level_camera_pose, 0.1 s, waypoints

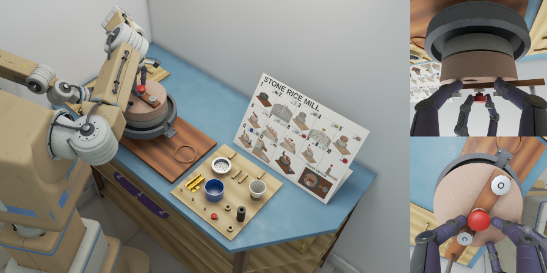R -234 1002 1075, 0 100 -1, -26 -1 -97, 39, tips 0 -28 146, 0 28 146. L -298 1030 1035, 70 58 42, -52 0 85, 50, tips 0 33 145, 0 -33 146. Base. Camera 1229, 0 77 64, 100 0 0
R442750519500600499474499403039t500500500i500500500 L426757509570558542448500585050t500500500i500500500 B500500500

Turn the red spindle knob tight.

R441751519500600499531499405028t500506500i500495500 L425758509570558542448500585051t500500501i500499500
